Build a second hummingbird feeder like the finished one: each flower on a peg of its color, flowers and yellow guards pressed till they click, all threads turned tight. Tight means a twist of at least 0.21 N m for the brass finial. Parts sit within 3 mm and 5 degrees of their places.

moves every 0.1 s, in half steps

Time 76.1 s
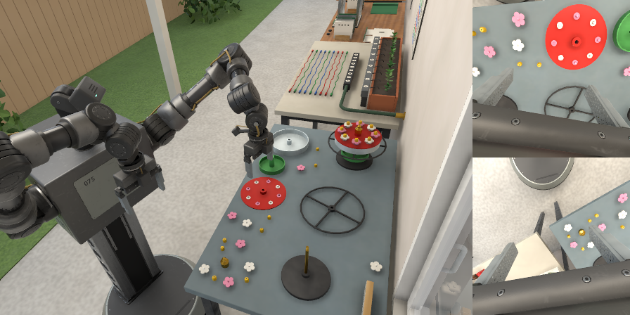C539 R415675418500600500565500576110e371595372 L501702478500600500564500577110e485623536

hold
R500496500 L500496500
R500488500e500490500 L500488500e500488500
R500478500e500476500 L500476500e500476500
R500466500e502464499 L498466501e502464499
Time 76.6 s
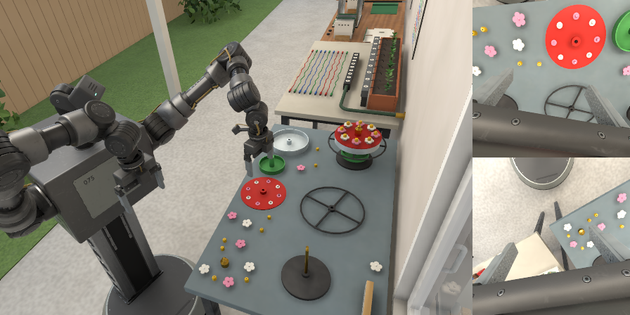C539 R415673419500600500565500576110e371593372 L501699478500600500564500577110e485621536

R497456499e500456500 L498456501e500456500
R498446501e496450501 L500446500e498450501
R500442500e494448502 L499442498e497448499
R500444500e497450503 L499444498e497450499
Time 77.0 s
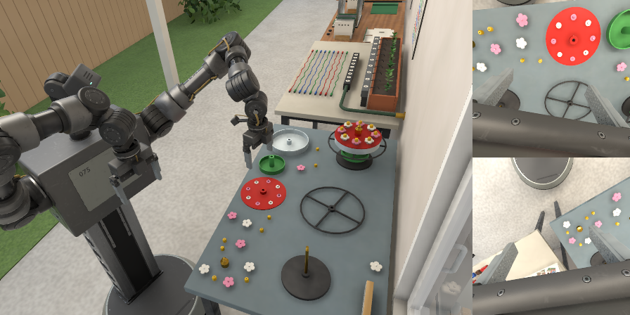C539 R415663419500600500565500576110e370584372 L501689478500600500564500577110e485611536

R500454500e500454500 L500452500e500454500
R500456500e502456499 L500456500e500456500
R500456500e500456500 L500456500e500456500
R500456500e500456500 L500456500e500456500
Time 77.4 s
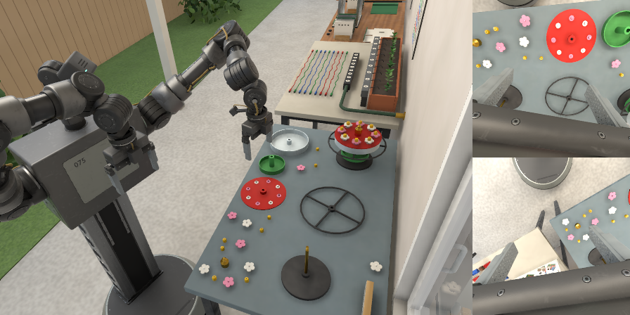C539 R415653419500600500565500576110e370575372 L501680478500600500564500577110e485602536

R497456499e500456500 L498456501e500456500
R497456499e500456500 L498456501e500456500
R498456501e500456500 L499456498e500456500
R500456500e500456500 L500454500e500456500
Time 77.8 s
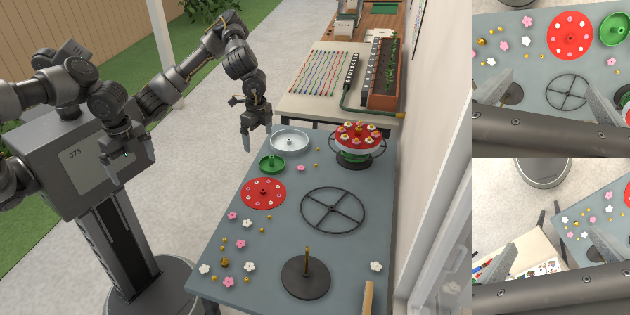C539 R415645418500600500565500576110e370566372 L501671478500600500564500577110e485594536

R500456500e502456499 L500456500e502456499
R500456500e500454500 L500456500e500456500
R500454500e500454500 L500454500e500454500
R500454500e500454500 L500454500e500454500
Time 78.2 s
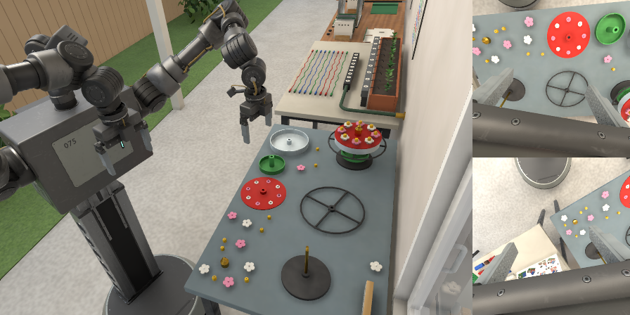C539 R415636418500600500565500576110e370557372 L501663478500600500564500577110e485585536

R500454500e500454500 L498454501e500454500
R498456501e500454500 L499456498e500454500
R500458500e502456499 L499458498e502456499
R500466500e507460495 L500466500e504460499
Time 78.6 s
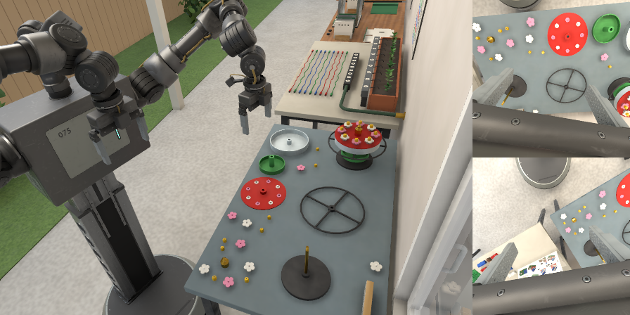C539 R415627419500600500565500576110e370548372 L501654477500600500564500577110e485576536

R499478498e507472495 L500478500e503472501
L500490500
hold
hold
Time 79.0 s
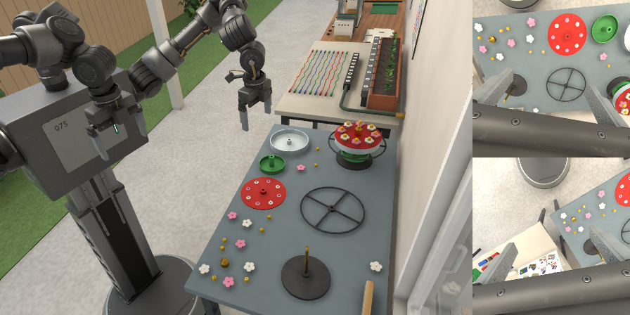C539 R415625418500600500565500576110e371545372 L501651478500600500564500577110e485572536

hold
hold
hold
B500500505
B500500512
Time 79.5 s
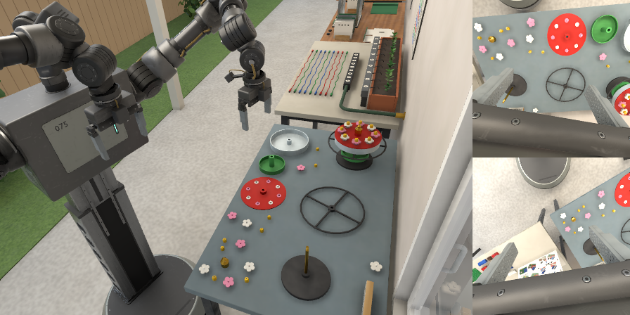C539 R416625419500600500564500577110e371545372 L501651479500600500564500577110e485572536

B500500521
R501498504 L499500504 B500500529
B500500538
B500500546
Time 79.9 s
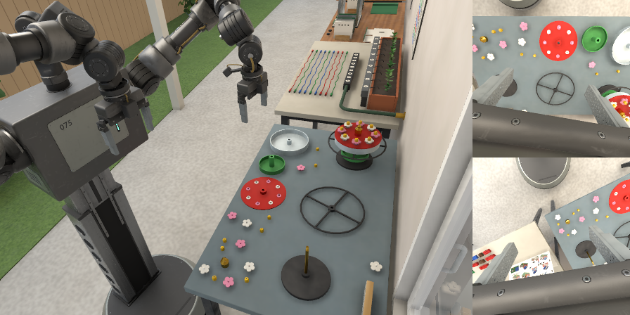C539 R420624425500600500557500582110e379545374 L500651492500600500556500583110e479572547

B500500552
B500500558
B500500564
L499498503 B500500570
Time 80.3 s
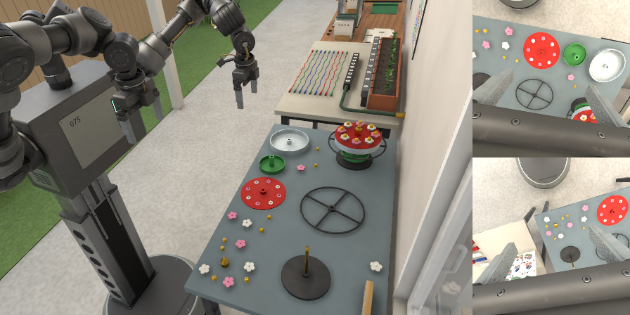C539 R427624437500600500542500591110e394545379 L493651517500600500541500591110e464572567

R499500503 B500500575
B500500578
B500500581
B500500585
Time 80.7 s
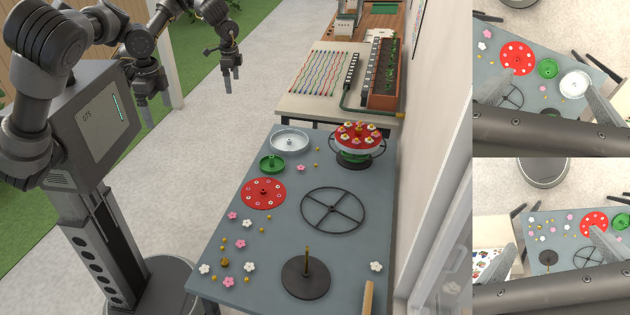C539 R432625455500600500520500598110e413545391 L478651548500600500519500598110e439572589

B500500586
B500500587
L498500501 B500500586
B500500585
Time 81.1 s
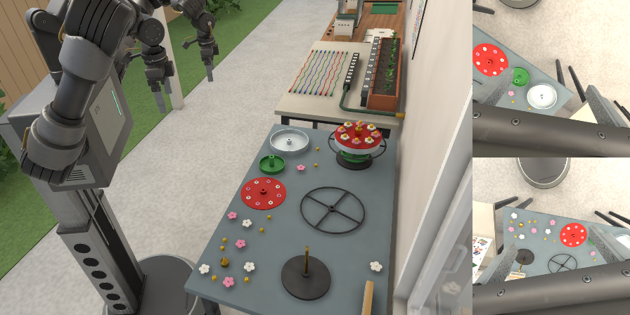C539 R433625475500600500495500600110e431545408 L454651577500600500494500600110e406572607

B500500583
B500500581
B500500578
B500500574
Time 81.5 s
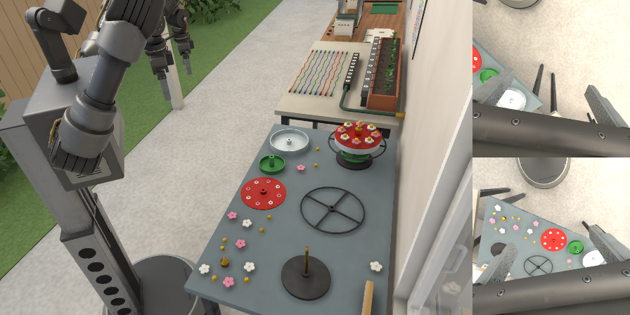C539 R429624493500600500472500596110e443545428 L426651598500600500471500596110e372573616

B500500568
L501498497 B500500562
B500500556
B500500549
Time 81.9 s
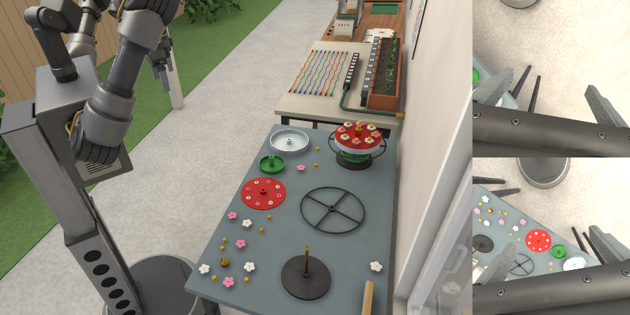C539 R424624505500600500457500590110e448545445 L405651607500600500456500590110e345572616

L501500497 B500500542
R501500497 B500500535
L502500499 B500500527
B500500518
